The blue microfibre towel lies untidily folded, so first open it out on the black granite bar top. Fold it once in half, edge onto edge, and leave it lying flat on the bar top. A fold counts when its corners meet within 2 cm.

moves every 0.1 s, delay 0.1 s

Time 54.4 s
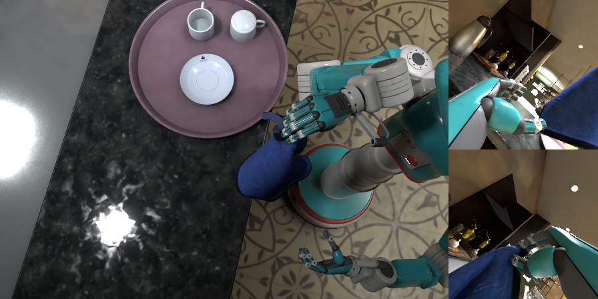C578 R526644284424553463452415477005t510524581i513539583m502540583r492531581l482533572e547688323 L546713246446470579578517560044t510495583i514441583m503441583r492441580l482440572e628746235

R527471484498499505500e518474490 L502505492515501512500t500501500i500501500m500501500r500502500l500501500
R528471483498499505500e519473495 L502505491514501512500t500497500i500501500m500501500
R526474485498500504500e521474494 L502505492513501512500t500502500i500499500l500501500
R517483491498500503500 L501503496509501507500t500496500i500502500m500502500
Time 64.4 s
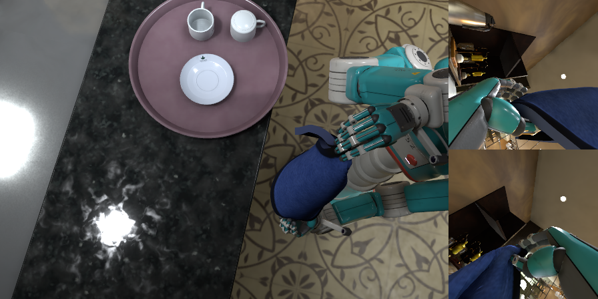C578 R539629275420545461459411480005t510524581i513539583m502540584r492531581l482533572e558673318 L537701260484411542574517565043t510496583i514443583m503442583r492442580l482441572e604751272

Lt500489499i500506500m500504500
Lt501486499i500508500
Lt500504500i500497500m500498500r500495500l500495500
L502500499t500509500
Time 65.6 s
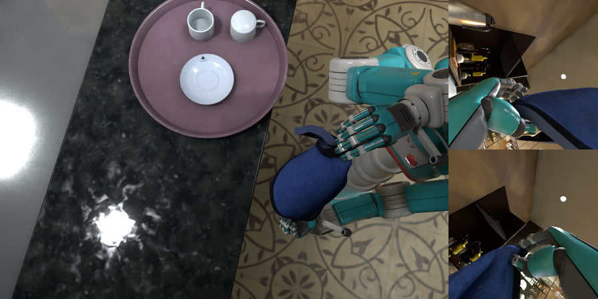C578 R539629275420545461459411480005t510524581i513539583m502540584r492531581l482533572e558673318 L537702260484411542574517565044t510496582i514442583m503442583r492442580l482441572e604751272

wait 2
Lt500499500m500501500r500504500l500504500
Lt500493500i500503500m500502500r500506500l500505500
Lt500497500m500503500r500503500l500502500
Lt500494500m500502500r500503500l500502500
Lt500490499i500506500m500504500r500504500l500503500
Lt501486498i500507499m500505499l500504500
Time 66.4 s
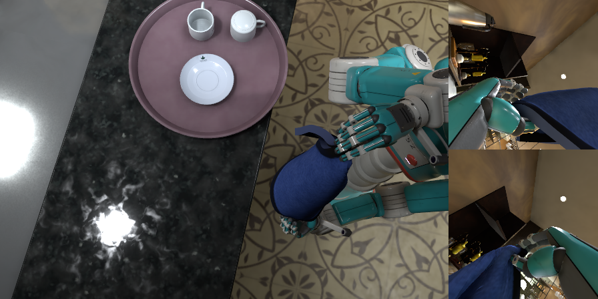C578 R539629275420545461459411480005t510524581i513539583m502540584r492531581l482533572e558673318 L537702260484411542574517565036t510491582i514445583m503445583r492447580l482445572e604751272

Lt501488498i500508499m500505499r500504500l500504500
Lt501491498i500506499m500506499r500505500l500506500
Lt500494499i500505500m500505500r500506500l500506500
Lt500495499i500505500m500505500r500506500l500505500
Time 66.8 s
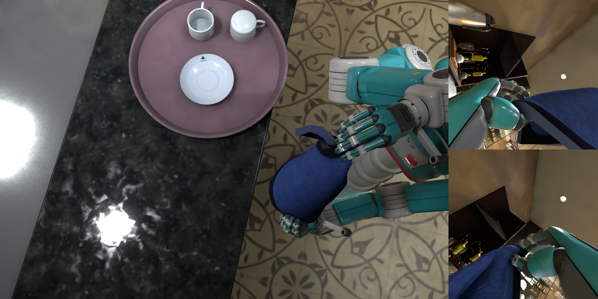C578 R539629275420545461459411480005t510524581i513539583m502540584r492531581l482533572e558673318 L537702260484411542574517565015t511477580i514454582m503451582r492452580l482452572e604751272

Lt500496499i500504499m500504500r500505500l500504500
Lt500495499i500505499m500505500r500504500l500504500
Lt500495499i500504499r500503500l500504500
Lt500495499i500504500m500503500r500503500
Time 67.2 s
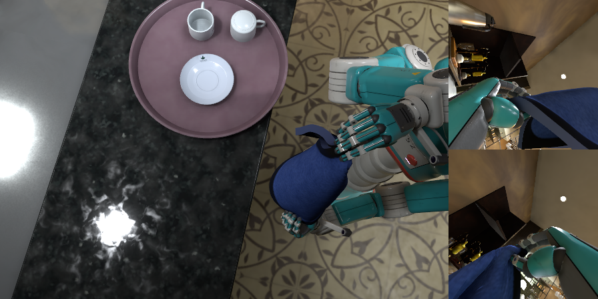C578 R539629275420545461459411480005t510524581i513539583m502540584r492531581l482533572e558673318 L537702260484411542574517565005t511473579i514458582m503457582r492458580l482457572e604751272

Lt500495498i500505499m500503499r500503500l500503500
Lt500494498i500506499
Lm500503499r500502500l500502500
hold
Lt500493497i499506498m500503500r500502500l500502500
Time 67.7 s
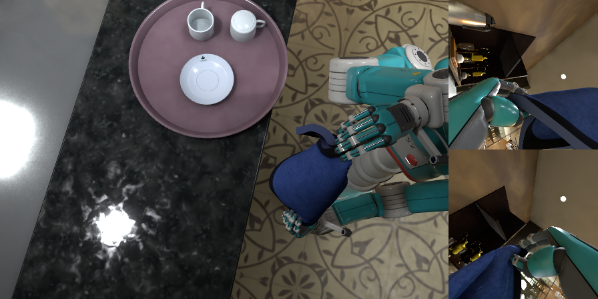C578 R539629275420545461459411480005t510524581i513539583m502540584r492531581l482533572e558673318 L537702260484411542574517565003t511472580i514459582m503459582r492462580l482460572e604751272

Li499507498m500503500
hold
Li500507498m500503499r500501500l500501500
Lt501492497m500503499
Lr500501500l500501500
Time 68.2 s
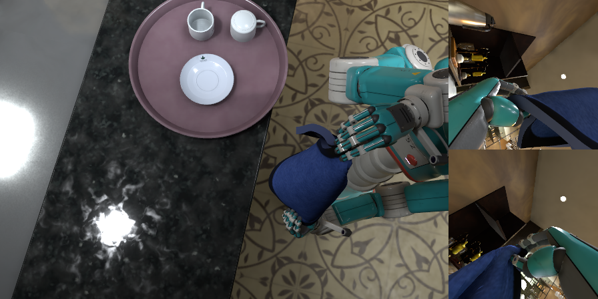C578 R539629275420545461459411480005t510524581i513539583m502540584r492531581l482533572e558673318 L537702260484411542574517565002t511472580i514459583m503460582r492464580l481463572e604751272

hold
Li500507498m500503499
R501501502500499499500 L502499499499500499500
R498510509499498497500e490506511 L507498493494502496500m500504499
R494519517498496494500e483512517 L511497488489503492500t500491497r500501500
R493523520498495493500e481518518 L513497486486504489500i500508498l500501500
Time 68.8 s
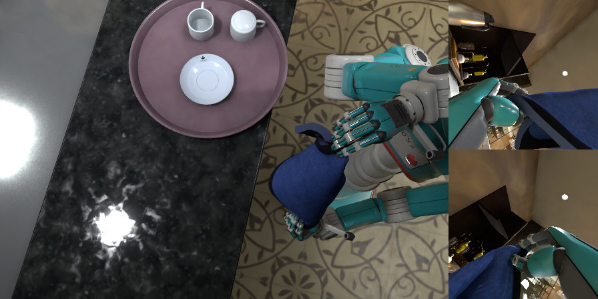C578 R538632278422548459457412480005t510524581i513539583m502540583r492531581l482533572e556674320 L538701258481414547576518563002t511472580i514460583m502461582r492465580l481463572e606752269

R493524519498495493500 L513497486486504489500
R494525518499495493500l500499500 L514497485486503489500t500490496i499509497m501504498r500501500
R494525518499495492500 L513496486486503489500r500501500l500501500
R494526516498495492500 L513496486486504490500e519482461
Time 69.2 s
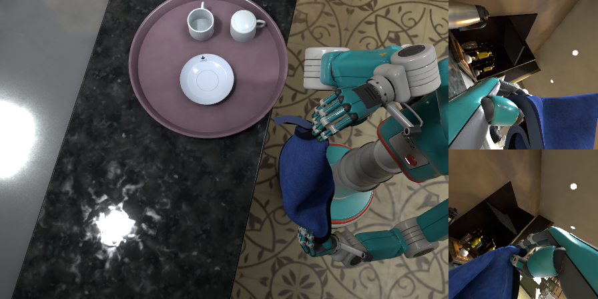C578 R535643285431554452449417478005t510524581i513539583m502539583r492531580l482533572e549682327 L543701252471430565581517555002t511472581i514460583m502461583r492466580l481464572e614752250

R495527514498496492500 L512497486487504490500m500505498e518479466
R496529512498496493500 L512497487486504489500e518476468
R498530509498495493500 L512496488486504489500e517474470
R499530506498495492500e494526512 L511496487486504489500e515474475
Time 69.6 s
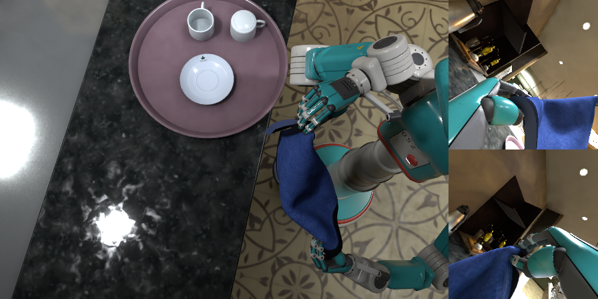C578 R532655291441560446442422477005t510523581i513539583m502539583r492531580l482532572e544691333 L547700247465450579587514547002t510472581i513460583m502461583r492466580l481465572e623743234

R500530503498495492500t501513495e496523516 L511497487486503490500e513474479
R501531501499495492500e497524515 L511497488486503490500e511476484
R502531499499495492500 L510496490487504489500e508478487
R502531499498495493500 L509496490487504489500
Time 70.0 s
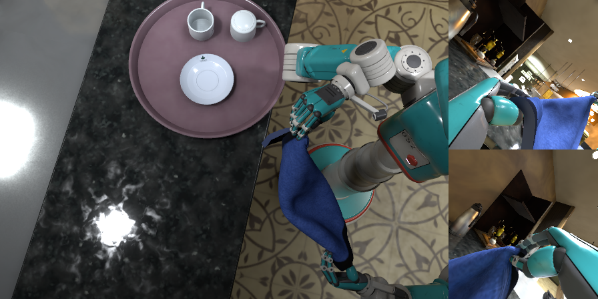C578 R532669291453565440435429474005t510523582i513538583m502539583r492531580l482532572e542702339 L552699241464472589591510540002t509472581i513460583m502461583r492466580l481465572e630732224

R502531498498495493500 L509497489486504489500
R502531498498495492500 L509497490486504489500t502489495
R503531497498495492500 L509496491486503489500
R503531497498496492500 L509496492486503490500
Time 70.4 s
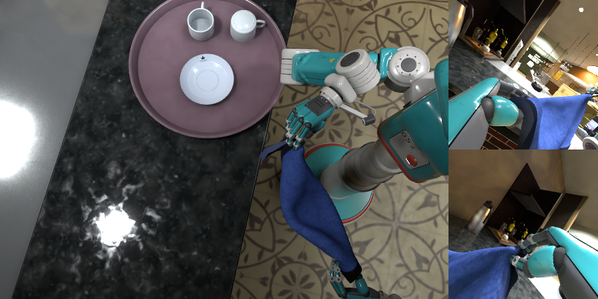C578 R533682290465567435429435471005t510523582i513538583m502539583r492531580l482532572e542713342 L555699237466497594594502534002t509473581i513461583m502461583r492466580l481465572e632723220

R503530497498496493500 L508497492486504490500
R503530496498495493500 L508497493486504489500
R504531496498495492500 L507497494486503490500
R504531495499495492500 L507497494484501493500
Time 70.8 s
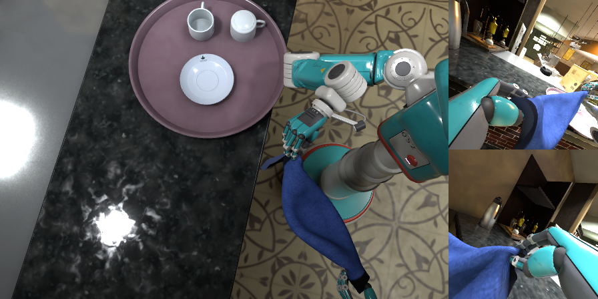C578 R534696287476569431425442468005t510523582i513538583m502538582r492531580l482532572e545725345 L558698233472521594595493529002t509473581i513461583m502461583r492466580l481465572e632715218

R504530495499495493500 L507497495483499496500r500501500
R504530495498495493500 L507497495483498498500
R505530494498495493500 L506497496482497498500
R505530494498495492500 L505497497482497498500
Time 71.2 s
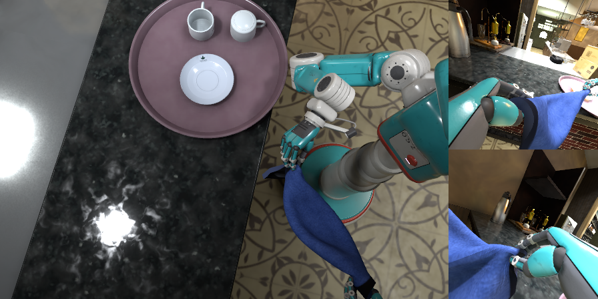C578 R536709285489569428421450464005t510522582i513537583m502538582r492531580l482532572e551736348 L560698230473544585594495532002t509473581i513461583m502461583r492467581l481465572e632710218

R505530493498495492500 L505497498483498498500
R505530493498495493500 L504497498483498498500
R505530492498495493500 L504497499482498498500
R506529490498495492500 L504498500482498497500
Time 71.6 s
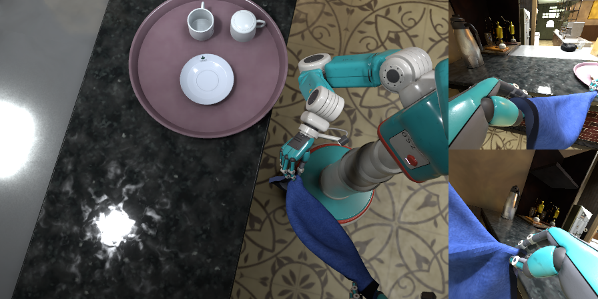C578 R538722281502567426419458459005t510522582i513537583m502538582r492531580l482532572e559744351 L562698228472565570593501536002t509472581i513461583m502461583r492467580l481465572e632707218

R506528488498495492500 L503498500482497497500
R507527487499495493500 L502498501483497498500
R508527485499496493500 L502498502483498498500
R508526484498496493500i500491497 L502498502483498498500
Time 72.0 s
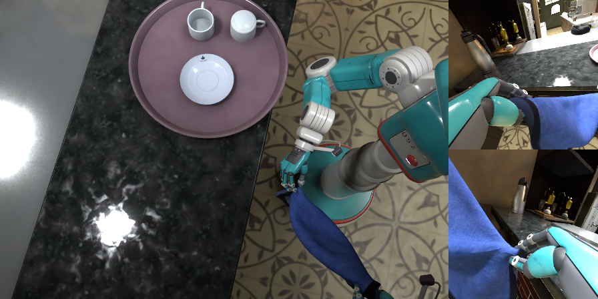C578 R541734275514565425418466455005t510522582i513537583m502538582r492531580l482532572e565750350 L563697227472582550592507539002t509472581i513461583m502461583r492467580l481465572e632703218

R508525483498495492500 L501498502482498498500
R508524483498495492500 L501499503482497498500e498492501
R508523482498495493500r500499500 L501499504483497498500
R509522481498495493500 L501499504483498498500
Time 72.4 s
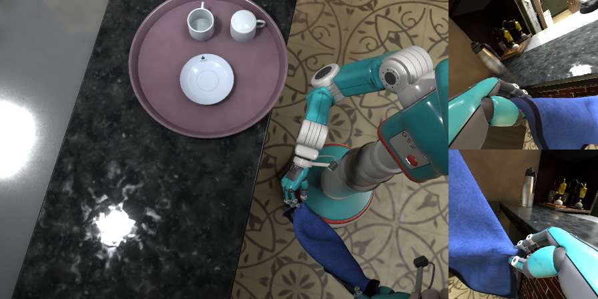C578 R544744268527560425418474450005t510522582i514536583m502537582r492531580l482532572e570754347 L563697227474593526591515539002t509472581i513461583m502461583r492467580l481465572e631700218

R509522480498495493500t501515494m501496499 L500499503483498497500
R509521479498495492500 L500499503482498497500
R509521479498495492500 L501499504482498498500
R510521479498495493500i499491497m500496499 L501499504482498498500
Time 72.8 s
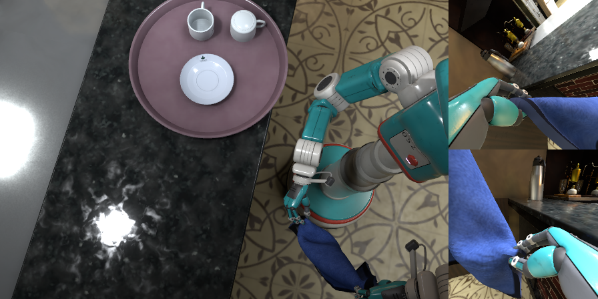C578 R548754258539554425419481445005t510521582i514536583m503537582r492530580l482532572e572756341 L563697227477597501590521537002t509472581i513461583m502461583r492467580l481465572e629698219

R510518481498496494500 L501499503484498498500
R506510489499497496500t501516494 L500499502491498499500
Rm500496499l500499500
Rt502517494
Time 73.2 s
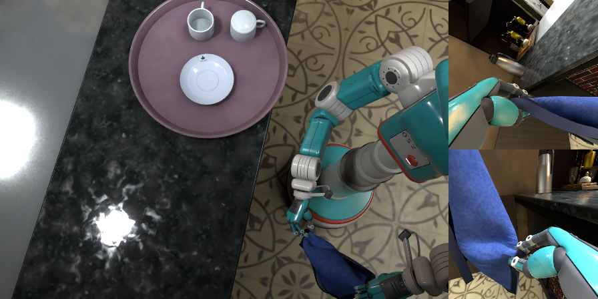C578 R551760252546550426421486441005t510520582i514535583m503536582r492530580l482532572e573756336 L563697227479596483590526536002t509472581i513461583m502461583r492467580l481465572e628696219

hold
hold
Rr500499500
L501500503
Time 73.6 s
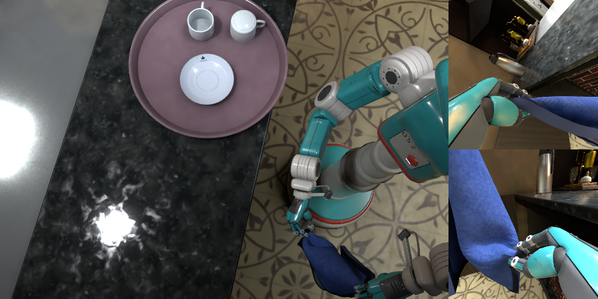C578 R551760252546550427421486441005t510520582i514535583m503536582r492530580l482531572e572756336 L563697227479596483590526536002t509472581i513461583m502461583r492467580l481465572e627696219

L500500503
hold
hold
L501499502
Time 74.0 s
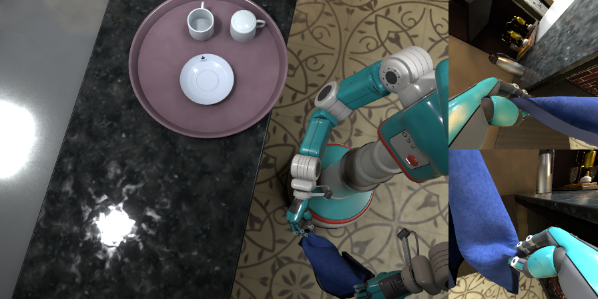C578 R551760252546550427421486441005t510520582i514535583m503536582r492529581l482531572e572756336 L563698227479596483590526536002t509472581i513461583m502461583r492467580l481465572e627696219

hold
Rt501516494i499493497m500498499r500502500l500501501
Rt501506498i500503500m500505501r499510501l498508502
Rt500493500i500514500m500513501r499520501l499518501
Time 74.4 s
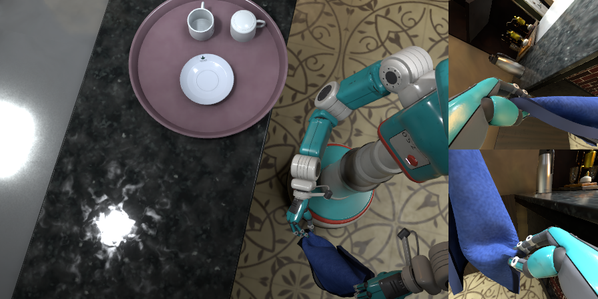C578 R551760252546550427421486441005t510520582i514535583m503536582r492530580l481532573e572756336 L563697227479596483590526536002t509472581i513461583m502461583r492467580l481465572e627696219

Rt500488500i500517500m500516501r500522500l501522499
Rt500485500i500517499m500515500
Rt500491500i500509500m500508500r501508499
Ri500503500
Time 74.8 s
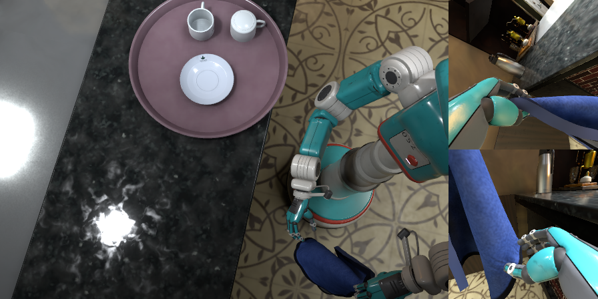C578 R551760252546550427421486441033t510509582i514553583m503553583r491552581l481553573e572756336 L563697227479596483590526536002t509472581i513461583m502461583r492467580l481465572e627696219

Rl500501500
Rt500501500
hold
R499499506499502498500t500512500i500490500m500489500r500489500l500490500
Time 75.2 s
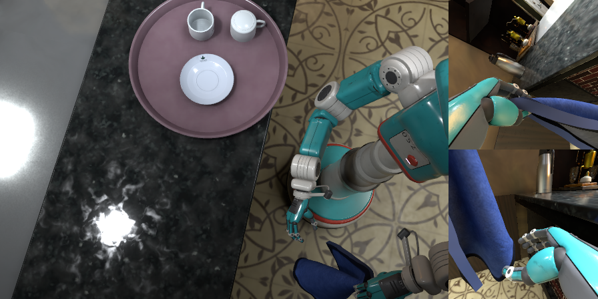C578 R551760252546550427421486441036t510508582i514554583m503554583r492554581l482555572e572756336 L563697227479596483590526536002t509472581i513461583m502461583r492467580l481465572e627696219

R495497516497505495500i500489500m500488500r500488500l500489500
R492497525495507493500t500505499i500498499m500498499r500494500l500494499 L501499502499500500500
R492498530494508492500t500501499i500499499m500499499
R495500530494508492500t500494500i500506500m500506500r500507500l500507500
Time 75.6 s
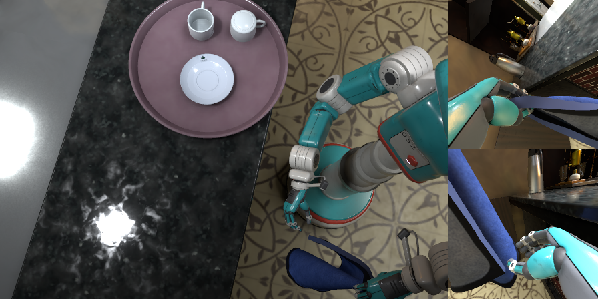C578 R548759259544542421416490447019t510517582i514546583m503546583r492544581l482546572e574757341 L563697227479596482590526536002t509472581i513461583m502461583r492467580l481465572e627696219

R498504529495508492500
R501508527495509491500t500491500i500508500m500509500r500509500l500509500
R504512526494509491500t500493500r500507499
R505512520495507493500
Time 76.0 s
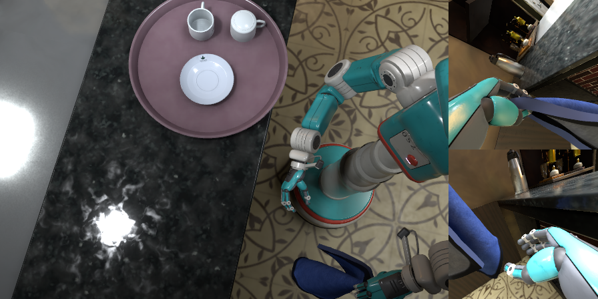C578 R547761270538531413409497459033t510510582i514553583m503553583r492553581l481555572e580757351 L563697227479596482590526536002t509472581i513461583m502461583r492467580l481465572e627696219

R504507511
Rr500501500
hold
hold
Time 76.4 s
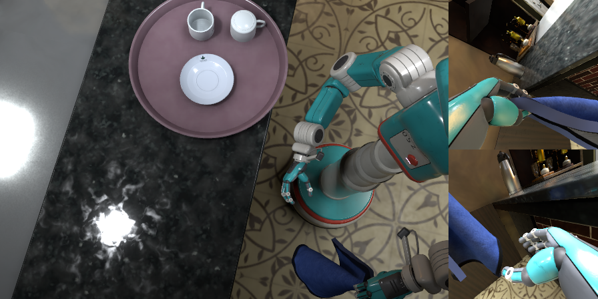C578 R548764274535526410407500463039t510506582i514555583m503556582r492556580l481557572e584757356 L563697227479596482590526536002t509472581i513461583m502461583r492467580l481465572e627696219

hold
hold
R501499500
hold
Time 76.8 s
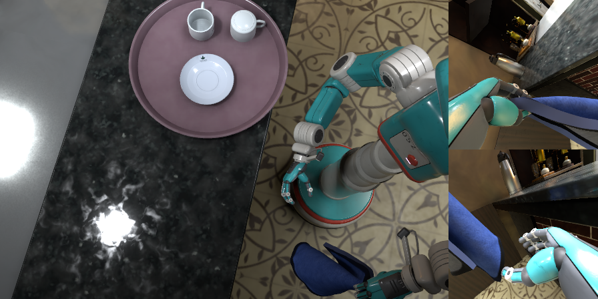C578 R548764274536526410407500463039t510506582i514556583m503556582r492556580l481557572e584757356 L563697227479596482590526536002t509472581i513461583m502461583r492467580l481465572e627696219

hold
hold
hold
hold
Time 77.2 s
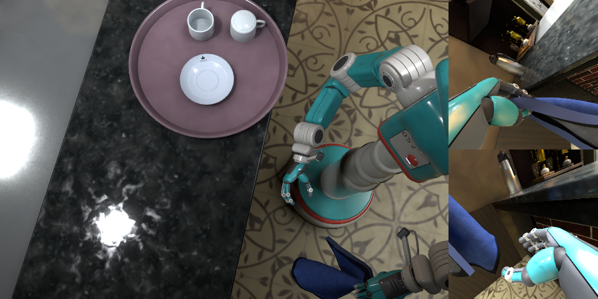C578 R548764274536526410407500463039t510506582i514556583m503556582r492556580l481557572e584757356 L563697227479596482590526536002t509472581i513461583m502461583r492467580l481465572e627696219

hold
hold
hold
hold
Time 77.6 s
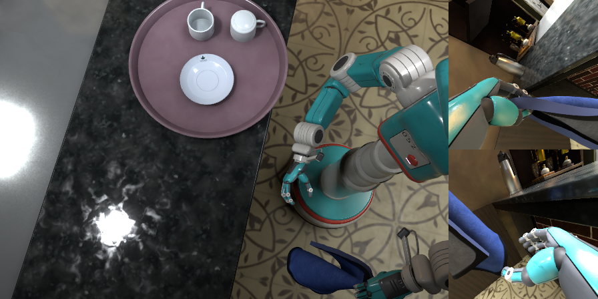C578 R548764274536526410407500463039t510506582i514556583m503556582r492556580l481557572e584757356 L563697227479596482590526536002t509472581i513461583m502461583r492467580l481465572e627696219

hold
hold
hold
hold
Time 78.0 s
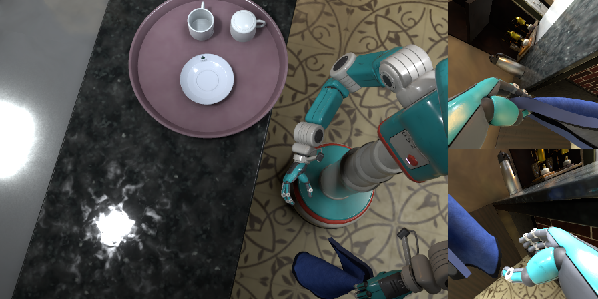C578 R548764274536526410407500463039t510506582i514556583m503556582r492556580l481557572e584757356 L563697227479596482590526536002t509472581i513461583m502461583r492467580l481465572e627696219

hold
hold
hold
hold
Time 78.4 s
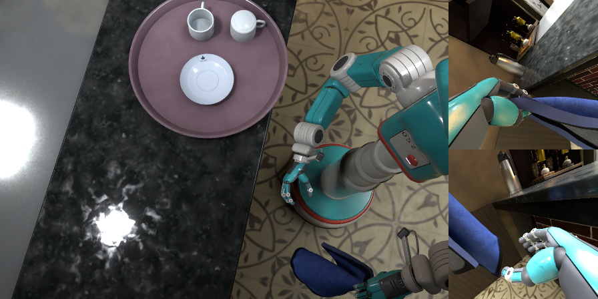C578 R548764274536526410407500463039t510506582i514556583m503556582r492556580l481557572e584757356 L563697227479596482590526536002t509472581i513461583m502461583r492467580l481465572e627696219

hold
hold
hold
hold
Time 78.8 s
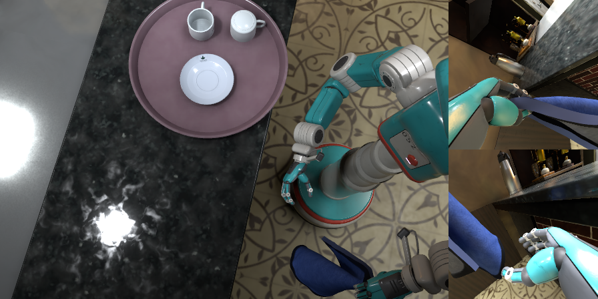C578 R548764274536526410407500463039t510506582i514556583m503556582r492556580l481557572e584757356 L563697227479596482590526536002t509472581i513461583m502461583r492467580l481465572e627696219

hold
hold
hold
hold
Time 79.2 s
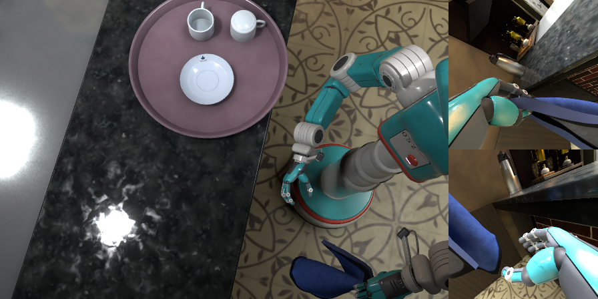C578 R548764274536526410407500463039t510506582i514556583m503556582r492556580l481557572e584757356 L563697227479596482590526536002t509472581i513461583m502461583r492467580l481465572e627696219

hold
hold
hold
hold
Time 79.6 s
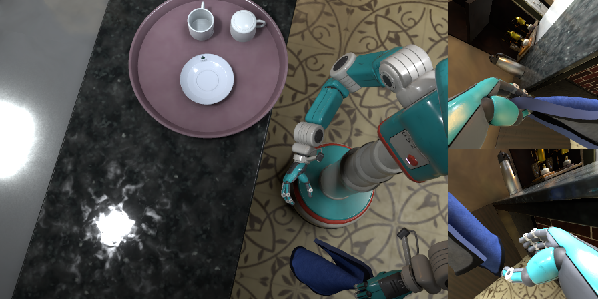C578 R548764274536526410407500463039t510506582i514556583m503556582r492556580l481557572e584757356 L563697227479596482590526536002t509472581i513461583m502461583r492467580l481465572e627696219

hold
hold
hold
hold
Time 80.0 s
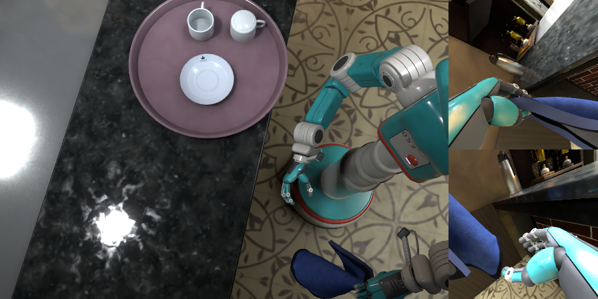C578 R548764274536526410407500463039t510506582i514556583m503556582r492556580l481557572e584757356 L563697227479596482590526536002t509472581i513461583m502461583r492467580l481465572e627696219

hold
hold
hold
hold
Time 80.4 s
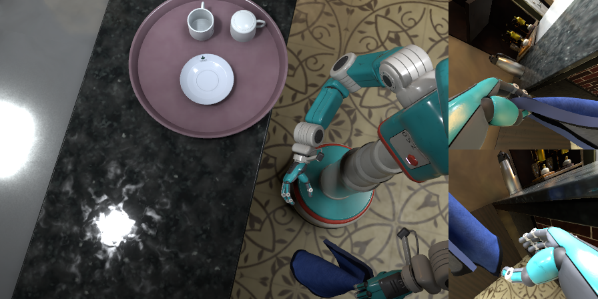C578 R548764274536526410407500463039t510506582i514556583m503556582r492556580l481557572e584757356 L563697227479596482590526536002t509472581i513461583m502461583r492467580l481465572e627696219

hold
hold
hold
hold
